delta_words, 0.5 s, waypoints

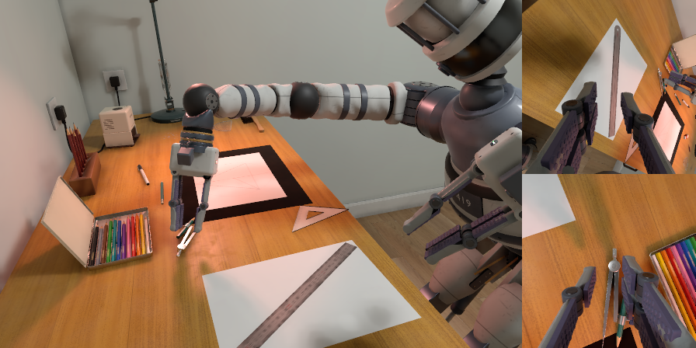R -164 392 624, -17 90 -39, -98 -14 11, 30. L 189 277 386, -67 73 15, -61 -66 44, 28. Camera 1201, -2 43 90, 100 6 0

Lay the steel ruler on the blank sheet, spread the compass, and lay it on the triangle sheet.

R left 11 down 23 near 13 cw 4 L right 0
